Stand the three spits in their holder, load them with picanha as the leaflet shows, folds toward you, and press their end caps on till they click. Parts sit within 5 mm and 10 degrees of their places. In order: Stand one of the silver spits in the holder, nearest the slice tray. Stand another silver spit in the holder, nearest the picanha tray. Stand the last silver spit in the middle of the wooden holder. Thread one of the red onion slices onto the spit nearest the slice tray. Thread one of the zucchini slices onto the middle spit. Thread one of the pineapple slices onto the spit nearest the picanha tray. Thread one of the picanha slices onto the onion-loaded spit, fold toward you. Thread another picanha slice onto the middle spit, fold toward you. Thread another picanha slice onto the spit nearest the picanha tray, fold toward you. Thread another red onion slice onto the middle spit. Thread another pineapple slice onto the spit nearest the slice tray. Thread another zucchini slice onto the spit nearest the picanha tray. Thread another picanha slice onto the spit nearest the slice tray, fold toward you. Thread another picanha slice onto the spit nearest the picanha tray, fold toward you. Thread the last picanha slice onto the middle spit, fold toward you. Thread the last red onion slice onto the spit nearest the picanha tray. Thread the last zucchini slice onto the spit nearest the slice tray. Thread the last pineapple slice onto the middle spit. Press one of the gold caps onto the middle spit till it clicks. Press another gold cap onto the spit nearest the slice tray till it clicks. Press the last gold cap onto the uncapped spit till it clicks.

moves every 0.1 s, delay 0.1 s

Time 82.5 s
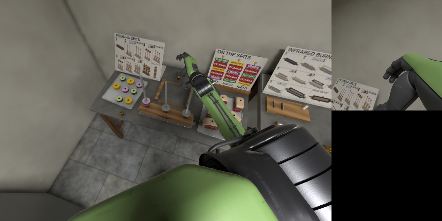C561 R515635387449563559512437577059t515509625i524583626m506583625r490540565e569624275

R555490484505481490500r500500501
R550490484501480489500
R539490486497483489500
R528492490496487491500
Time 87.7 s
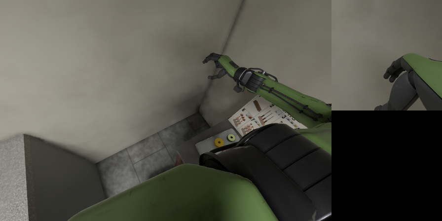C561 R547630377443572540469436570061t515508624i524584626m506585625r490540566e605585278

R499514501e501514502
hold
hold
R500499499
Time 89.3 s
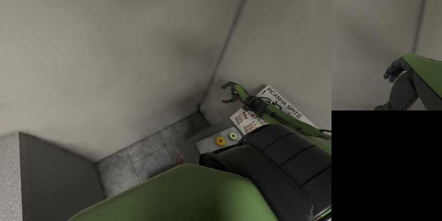C561 R579669364450579535506463593061t515508624i524584626m506585625r490540566e602598267

R533545465489514502500
R532544461488513501500
R530541458488513501500
R529539455489513501500
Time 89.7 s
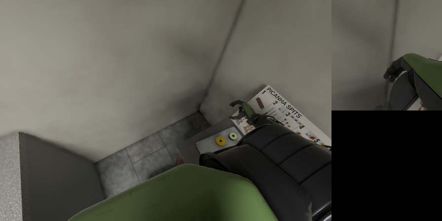C561 R593688348454584530526480594061t515508624i524584626m506585625r490540566e599604260

R527538453489513501500
R525535453490513501500
R520528458491510501500
R514520467493508500500
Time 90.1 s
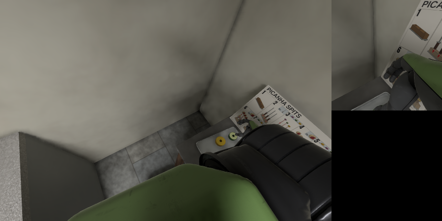C561 R605704328458587525544496590061t515508624i524584626m506585625r490540566e596608254

R508511481
hold
hold
hold
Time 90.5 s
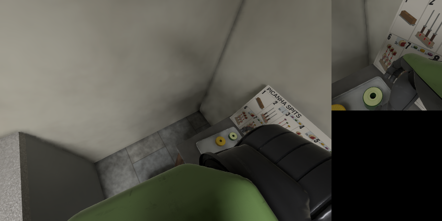C561 R608709321459588523549500587061t515508624i524584626m506585625r490540566e595610251

hold
hold
R491508506500503500500
R483516511500506500500
R483518510500506500500
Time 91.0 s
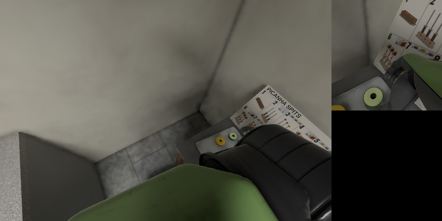C561 R607710322459588524550500587061t515508624i524584626m506585625r490540566e593611251

R488517507500505500500
R494516503500505500500
R497514501500504500500
R499509500
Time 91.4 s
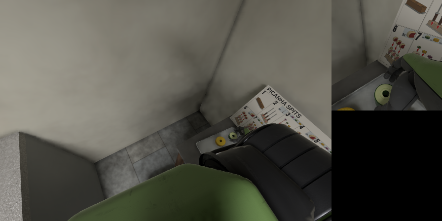C561 R602717325461588527557500582061t515508624i524584626m506585625r490540566e586618255

R500503500500501499500
hold
hold
R500500499500500500500
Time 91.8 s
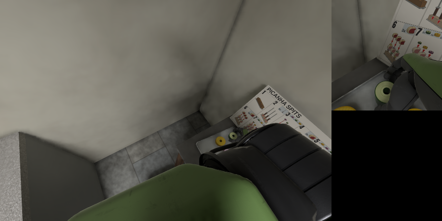C561 R602720325462588528559500581061t515508624i524584626m507585625r490540566e583619257

hold
Rt500510500i500492500m500492500
Rt500504500i500499500m500499500
Rt500508500i500497500m500497500r500500499
Rt500509499i500496499m500496499r500500497
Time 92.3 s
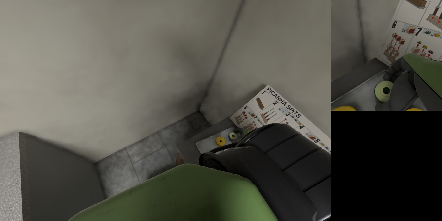C561 R602720325462588528559500581052t515514624i524581626m507581625r490540566e583619257

hold
Rt500507499i500496499m500495499r500500497
Ri500497500m500494499r500500497
hold
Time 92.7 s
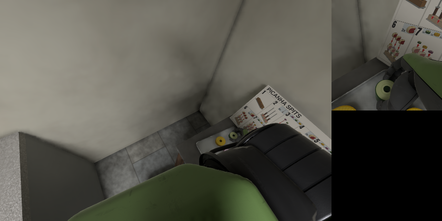C561 R601720325462588528559500581044t515519624i524577625m507580625r490540562e583619257

R500495501500499500500t500506499r500500497
R501486501500497500500t500507499i499497500m499494499r500501497
R502478505501494499500
R502473511503492499500r500501498
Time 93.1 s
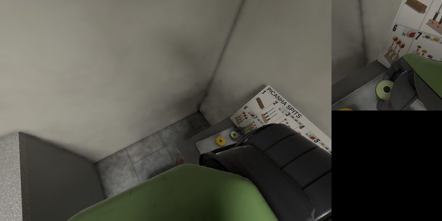C561 R602716325461588526556500583043t515519624i523576625m506578625r490541558e586617255

R503467523505491498500
R503461536508489497500
R502456544509488497500i500498500r500501499
R501453545510488496500
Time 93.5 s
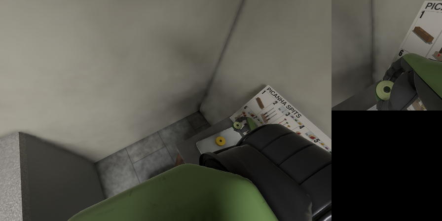C561 R603701338460587528543491590043t515519624i523575625m506578625r490542557e595609256

R498451543510487496500
R495450541510486496500
R491449539510486496500
R488448538510485495500
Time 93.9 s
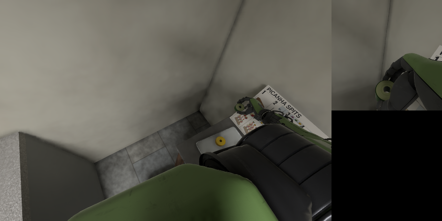C561 R602679356459585532523475594043t515519624i523575625m506578625r490543556e602600264

R484447536510485495500
R481446533509484495500
R478445529509483495500
R475446526509483495500
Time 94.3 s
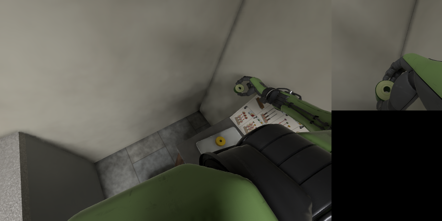C561 R594656371458584534497462592043t515519624i523575625m506578625r490543556e607588273

R474451521508484495500
R477460515506487496500
R484474509504491497500
R493488503
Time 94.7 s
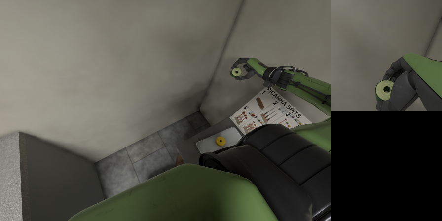C561 R584636380456584533475453585043t515519624i523575625m506578625r490543556e609575281

hold
hold
hold
B500500495
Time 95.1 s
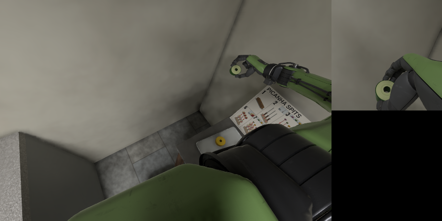C561 R583635380456584533473453584043t515519624i523575625m506578625r490543556e609573282

B500500482
R501500499 B500500464
B500500448
R502500498 B500500440
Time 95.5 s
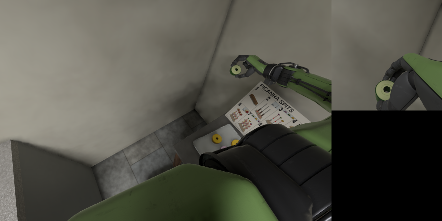C561 R584635380456584533473453584043t515519624i523575625m506578625r490543556e608573283

B500500440
R500500499 B500500448
R499499500 B500500462
R498499501 B500500480
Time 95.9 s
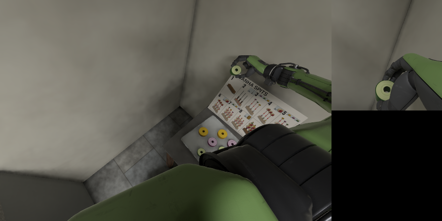C561 R584635380456584533473453584043t515519624i523575625m506578625r490543556e608573284

B497500492
R497500501 B490500490
B480500478
R502498496 B469501466
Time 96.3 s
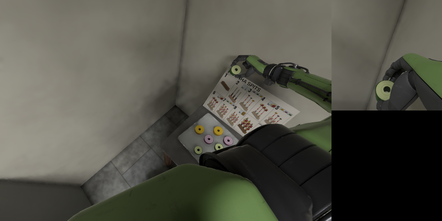C561 R583635380456584533473453584043t515519624i523575625m506578625r490543556e609573282

R504497494 B460502455
B452502447
R501499497 B445503441
B440503434
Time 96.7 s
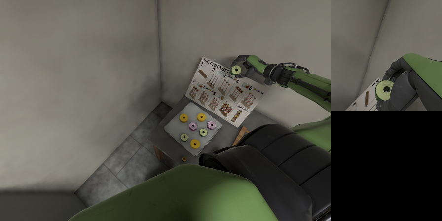C561 R583635380456584533473453584043t515519624i523575625m506578625r490543556e606573287

B436504429
R500498498 B433505426
B432505425
B433505427
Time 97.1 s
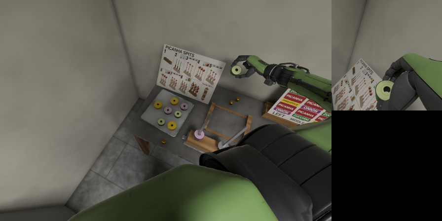C561 R584635380456584533473453584043t515519624i523575625m506578625r490543556e605573288

B436504430
Rt499508500i500497500m501495500r500501499 B440504435
B446503440
B453503447
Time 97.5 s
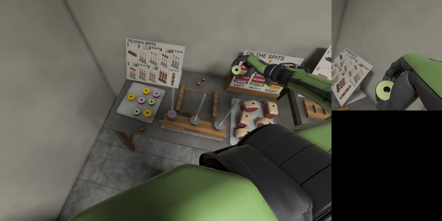C561 R584635380456583533473453584043t514519624i523575625m506578625r490543556e606573287

B461502457
B469502468
R496500502t502508499i500497499 B479501478
B490501489
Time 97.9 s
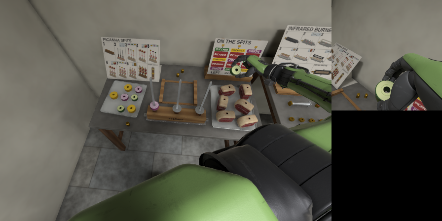C560 R584635380456583533473452584043t514519625i523575626m507578626r490543555e607573285

R496501503
hold
hold
hold
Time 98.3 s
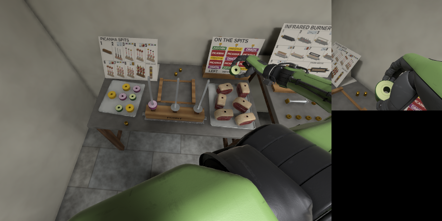C561 R583635380456584533473453584042t515519625i524575625m507578626r490543555e609573281

R501498497
hold
hold
hold
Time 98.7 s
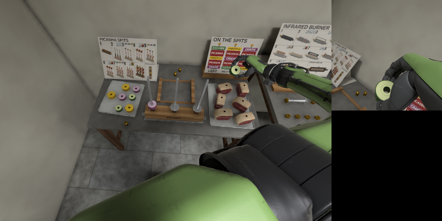C561 R583635380456584533473453584042t515519625i524575625m507578626r490543555e609573282

hold
R498500500 B500500500
R489502504501504501500
R476505509501509503500
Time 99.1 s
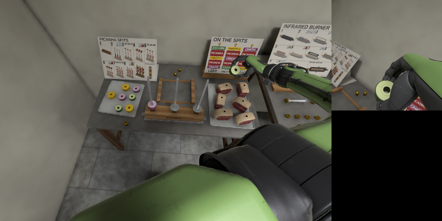C561 R582635381456584534474453584042t515519625i524575625m507578626r490543555e609573282

R463506513501515504500
R455504513501519505500
R452500509500521505500
R454495504498522505500
